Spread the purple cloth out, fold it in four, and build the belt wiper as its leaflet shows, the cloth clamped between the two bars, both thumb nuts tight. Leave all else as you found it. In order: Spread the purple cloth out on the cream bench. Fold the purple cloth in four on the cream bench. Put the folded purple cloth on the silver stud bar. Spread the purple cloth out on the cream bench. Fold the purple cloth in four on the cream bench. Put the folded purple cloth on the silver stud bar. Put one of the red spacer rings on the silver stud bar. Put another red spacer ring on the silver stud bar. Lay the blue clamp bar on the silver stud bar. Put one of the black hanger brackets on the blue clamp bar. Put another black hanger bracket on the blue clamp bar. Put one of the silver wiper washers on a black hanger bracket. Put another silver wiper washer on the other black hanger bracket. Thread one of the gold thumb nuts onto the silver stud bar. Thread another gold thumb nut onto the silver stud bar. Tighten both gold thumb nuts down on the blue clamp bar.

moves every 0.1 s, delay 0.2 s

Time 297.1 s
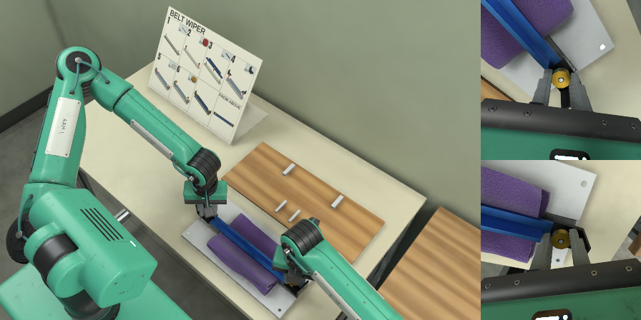C552 R533772365500600498589499454025e586725292 L475771417500600501402500520025e401677456

R499499499502558500500 L498500499498561500500
R498499499502557500500e500503497 L498499499498561500500
R498499499501559501500 L498500499498561501500e498507502
R498499499502559501500 L498500499498561501500
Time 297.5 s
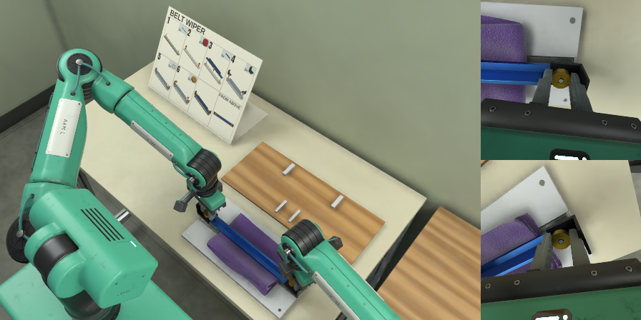C552 R533772365500600498528498404025e585727291 L475771417500600502451499587025e400680457

R498499500502558500500 L499499499498561501500
R498499500501557500500 L499499498498561500500e498507502
R498499500500556500500 L499499499498559500500
R498499500500549500500 L499499498499553500500
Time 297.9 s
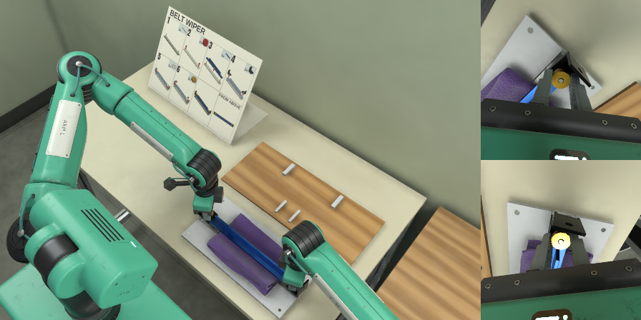C552 R533773365500600499440499420025e585729291 L475771417500600501544499590025e399682457

R498499500500540500500 L499499499499543500500e499504501
R499499500501524500500 L499499499499526501500
R499499500501510500510 L499499498500511501510
R499499500500502500508 L499500498500503500507
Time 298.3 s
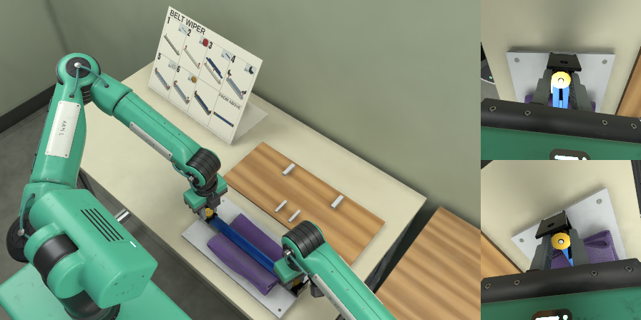C552 R533773365500600500411500455025e585731290 L475771417500600500581500559026e399683458

R499499500
L499499500
R499499499501498500500 L499499500500498500500
R499499499501487500500 L499499500500488500500
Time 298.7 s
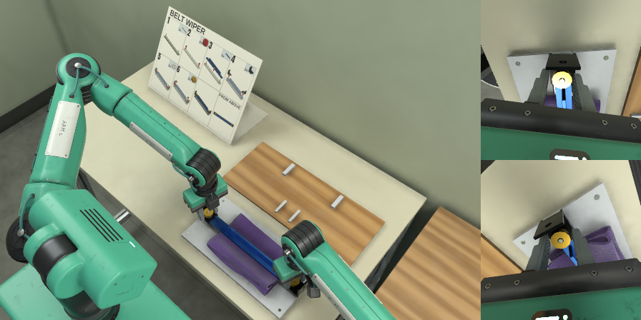C552 R533772365500600499410500457033e585731291 L474772417500600500582500557033e399683458

R499499499500475500500 L499499499500475500500
R500499500500463500500 L500499499500463500500e503497499
R500499500500457500500 L500499499501457500500
R499499499500460499500 L500499500501460500500
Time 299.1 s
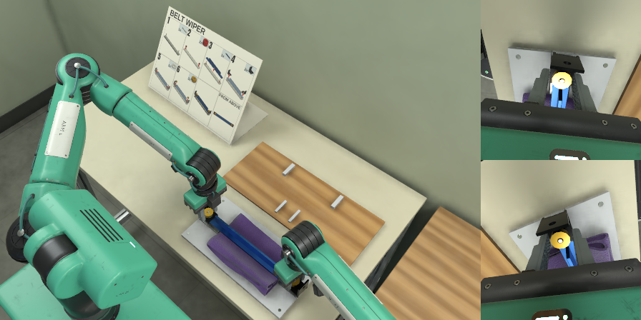C552 R533772365500600500428499430033e585730291 L474772417500600499560501580033e399683458

R499499499501468499500 L499499499500468500500e502499499
R499499499501482500500 L499500500500481500500
R499499499500493500467 L499499499500493500467
hold
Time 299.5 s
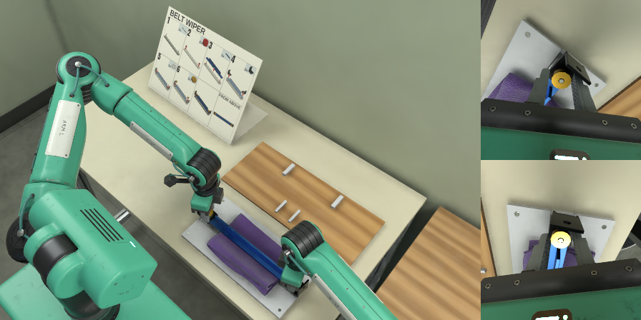C552 R533772365500600500466500406033e585729290 L474771417500600500519500598033e399682457

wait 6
R499500500
hold
hold
R499500500500510500500e501497500 L499500499500508500500
R499500500500518500500 L499500499500516500500
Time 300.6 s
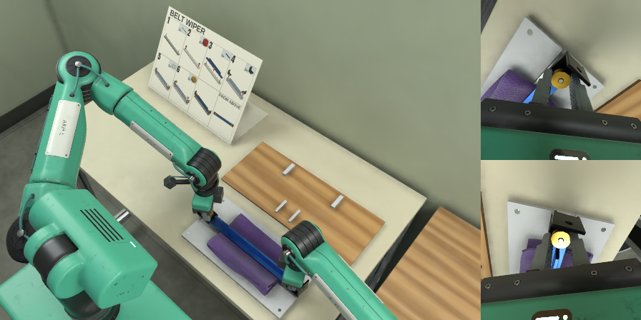C552 R533772365500600500467500405025e585729291 L474771417500600500518500598026e399682457

R499500500500522500500 L499499499500519500500
R499500500500521500500 L499499499500518500500
R500500499500514500500 L500499499500511500500
L500499499500505500500
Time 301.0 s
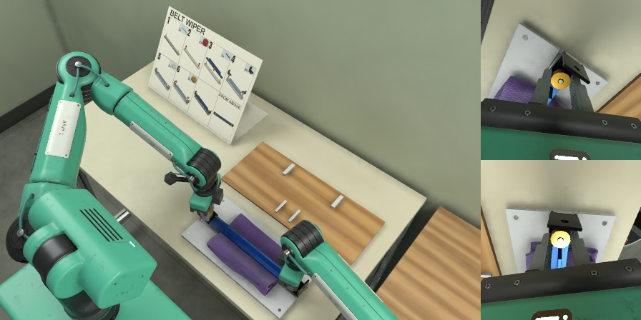C552 R532772365500600500447500415027e585729291 L474772417500600500536500593027e399682457

R500500499500502500500
hold
hold
hold
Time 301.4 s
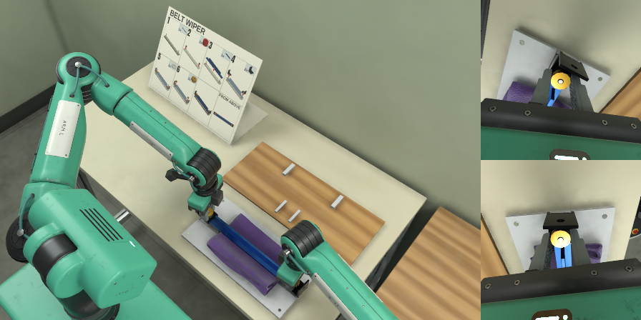C552 R532773365500600499440500420027e585729291 L474772417500600500543500590027e399682457

R500500499500501500510 L499499499500500500510
R500500499500501500505 L499499499500500500505
hold
L500499499
hold
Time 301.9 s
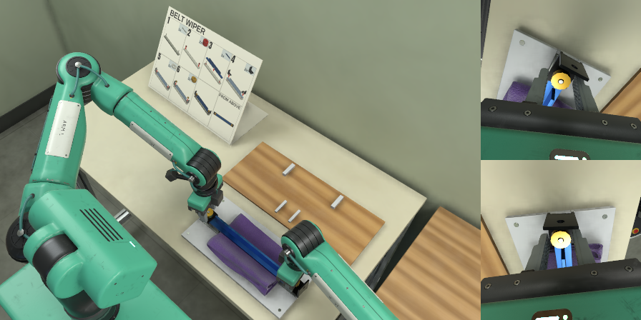C552 R533773365500600499440499420032e585729291 L474772417499600500543500591032e399682457

hold
R499494499 L499495499
R499485499 L499486499
R499475500 L499475500e493487497
R500468500 L499468500e491485496
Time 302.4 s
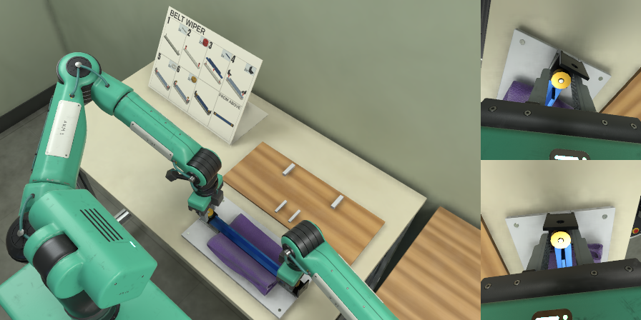C552 R533771365500600499440499420032e585728291 L474770417499600500543500590032e399681457

R500465499500500500528 L499466500500500500528e491484495
R501467498e502480503 L499468500e491487496
R502468497e503471500 L498468502e490487496
R503466497e503470498 L496466503e489488495
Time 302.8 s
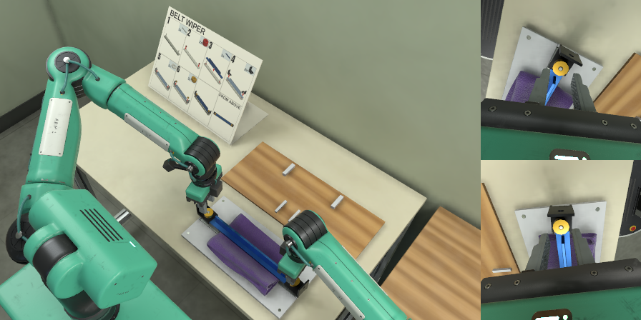C552 R533759365500600500440500420055e586721293 L474758417500600500543500590049e395675455

R503462496e502466497 L495463504e486487495
R504458496e501464496 L494459504e485487494
R504460496e500466495 L495461504e487488494
R503470496e499472494 L496470502
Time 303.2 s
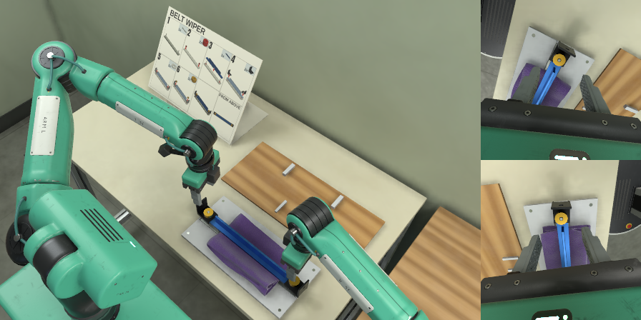C552 R534744364500600500439500420060e587707291 L473743419500600500543500590060e388669453

R502482497e498478496 L498481502
R501492499e499489498
Re499498502
R499499499 L499500499
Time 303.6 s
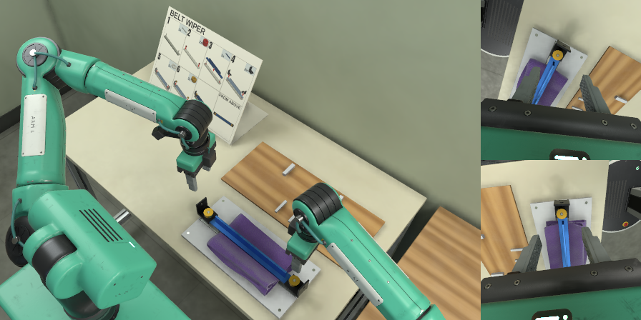C552 R535733363499600500439500420060e587697289 L471732420500600500543500590060e385666451

hold
hold
hold
hold
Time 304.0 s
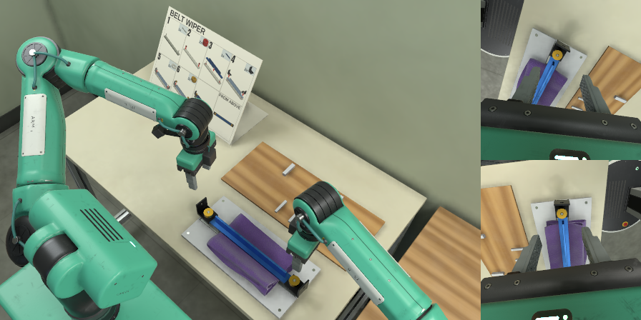C552 R535733363499600500439499420060e587697289 L471732420500600500543501590060e385666451

hold
hold
hold
hold
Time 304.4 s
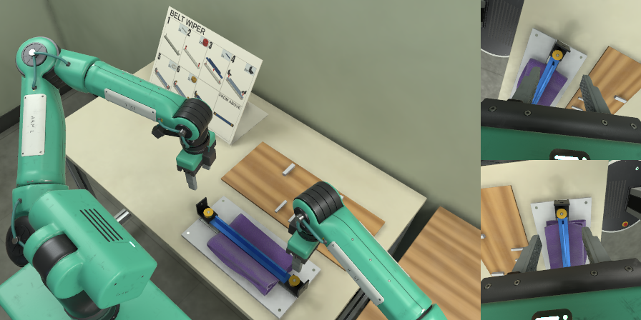C552 R535733363499600500439499420060e587697289 L471732420500600500543500590060e385666451

hold
hold
hold
hold
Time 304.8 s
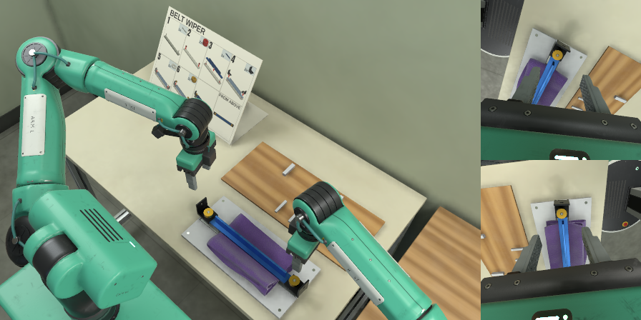C552 R535733363499600500439499420060e587697289 L471732420500600500543500590060e385666451

done
